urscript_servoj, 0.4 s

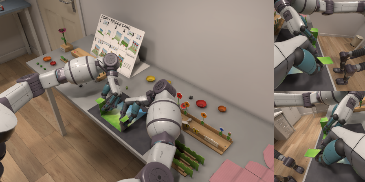R joints 109 5 -71 62 119 -99 -25, 659 172 49, -67 -23 -70, -23 97 -9, 0, tips 21 48 153, 29 64 155, 6 67 154. L joints 88 56 -47 87 124 -103 -27, 623 323 50, -69 -14 -71, -24 97 4, 0, tips 21 -47 153, 29 -65 154, 5 -66 154. Torso joints 289. Base. Camera 322 -577 922, 37 67 -64, 85 -52 -4
servoj([1.8954, 0.0876, -1.2399, 1.0868, 2.0805, -1.7286, -0.4400]) # right
rq_move(255) # right
set_thumb([0.021, 0.048, 0.153]) # right
set_index([0.029, 0.064, 0.155]) # right
set_middle([0.006, 0.067, 0.154]) # right
servoj([1.5427, 0.9844, -0.8116, 1.5120, 2.1657, -1.7926, -0.4786]) # left
rq_move(255) # left
set_thumb([0.021, -0.047, 0.153]) # left
set_index([0.029, -0.065, 0.154]) # left
set_middle([0.005, -0.066, 0.154]) # left
set_torso([0.289])
set_base([0.000, 0.000, 0.0000])

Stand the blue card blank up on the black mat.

servoj([1.8997, 0.0894, -1.2357, 1.0937, 2.0805, -1.7293, -0.4340]) # right
set_thumb([0.023, 0.061, 0.148]) # right
set_index([0.029, 0.055, 0.152]) # right
set_middle([0.006, 0.064, 0.152]) # right
servoj([1.5475, 0.9866, -0.8073, 1.5178, 2.1679, -1.7941, -0.4722]) # left
set_thumb([0.022, -0.060, 0.149]) # left
set_index([0.029, -0.056, 0.151]) # left
set_middle([0.006, -0.062, 0.152]) # left
set_base([0.000, 0.000, 0.0001])
